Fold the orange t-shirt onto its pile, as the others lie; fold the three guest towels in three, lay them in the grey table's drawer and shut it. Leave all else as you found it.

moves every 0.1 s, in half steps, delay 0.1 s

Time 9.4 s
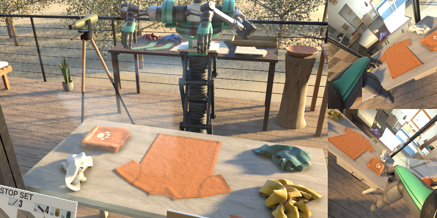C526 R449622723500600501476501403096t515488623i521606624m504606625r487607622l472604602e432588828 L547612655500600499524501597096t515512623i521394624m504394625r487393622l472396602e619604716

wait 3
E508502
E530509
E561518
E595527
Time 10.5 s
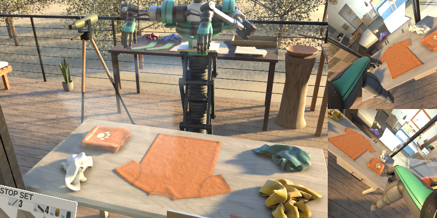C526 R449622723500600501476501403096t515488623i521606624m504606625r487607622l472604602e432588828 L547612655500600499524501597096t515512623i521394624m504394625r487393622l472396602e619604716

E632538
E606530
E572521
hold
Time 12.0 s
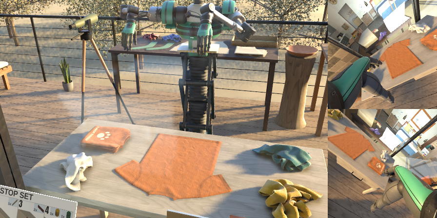C526 R449625723500600501476501403096t515488623i521606624m504606625r487607622l472604602e432590828 L547615655500600499524501597096t515512623i521394624m504394625r487393622l472396602e618608716

R502544501e500530502 L500544500e493554498
R500548500e503526503 L500550500e493558498
R500550500e502530501 L500548500502500500500e493556498
R500542500e502532501 L500542500e493552496
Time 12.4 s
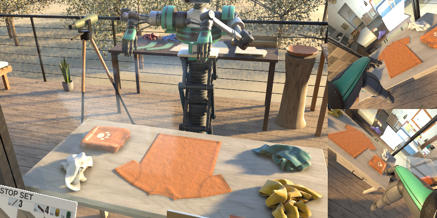C526 R449637723500600501476501403096t515488623i521606624m504606625r487607622l472604602e432598828 L547627655500600500524500597096t515512623i521394624m504394625r487393622l472396602e616622715

R500540500e502532501 L500540498e495550495
R500542500e502532500 L500544500e497554495
R500542500e502532500 L500544500e497554495
R500542500e502532500 L500542500e497552495
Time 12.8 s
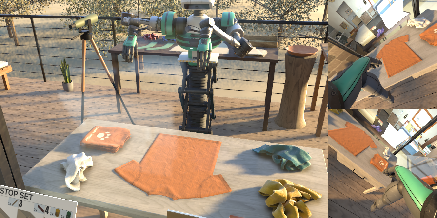C526 R449646723500600501476501403096t515488623i521606624m504606625r487607622l472604602e432605829 L546637655500600500524500597096t515512623i521394624m504394625r487393622l472396602e615634714

R500540500e502528500 L500538500e497550495
R500538500e502526500 L500538500e496548493
R500540500e504528499 L500542500e496550493
R500540500e504528499 L500542500e496550493
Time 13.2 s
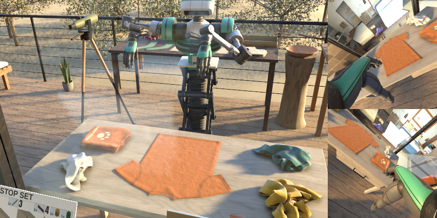C526 R449655723500600501476501403096t515488623i521606624m504606625r487607622l472604602e433611829 L546646655500600500524500597096t515512623i521394624m504394625r487393622l472396602e615644713

R500538500e504526499 L500538500e496548493
R500538500502500500500e504526499 L500536500e496546493
R500538502e504526499 L500538500e496548491
R502540500e504528501 L500540500e496550491
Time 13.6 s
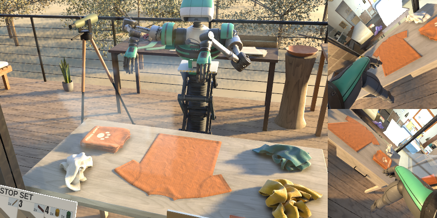C526 R449662723500600502476502403096t515488623i521606624m504606625r487607622l472604602e434615829 L546653655500600500524500597096t515512623i521394624m504394625r487393622l472396602e614652712

R500542500e504530501 L502542500e496552491
R500538500e504530501 L502538500e496550491
R500538500e507528502 L500538500e495548489
R500540500e507530502 L500540500e495552489
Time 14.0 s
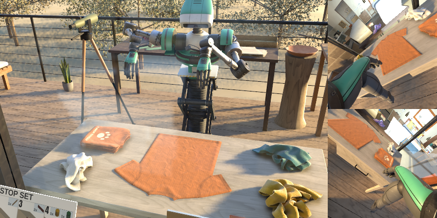C526 R449672723500600502476502403096t515488623i521606624m504606625r487607622l472604602e435623829 L547663654500600500524500597096t515512623i521394624m504394625r487393622l472396602e613666709

R500542502e507532502 L500544500e493556489
R500540500e507532502 L500540500e493552489
R500538500e509530502 L499536502e493550487
R500538502e509534502 L500536502e491554488
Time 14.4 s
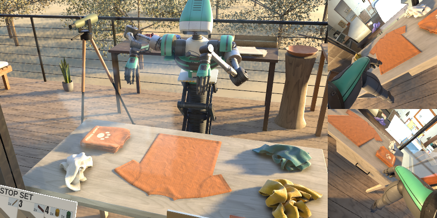C526 R449680723500600502476502403096t515488623i521606624m504606625r487607622l472604602e436628830 L546671655500600500524500597096t515512623i521394624m504394625r487393622l472396602e612675707

R500536502e509536504 L500534502e490554486
R500528502498500500500e511536503 L500528502e487548483
R500518502e509528504 L500518500e488538486
R500508502e505516503 L500506502498500500500e490522494
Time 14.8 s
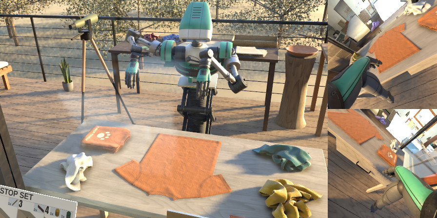C526 R449687723500600501476501403096t515488623i521606624m504606625r487607622l472604602e439637831 L547678655500600500524500597096t515512623i521394624m504394625r487393622l472396602e609688704

R500500502 L501498504e496508501
hold
hold
hold
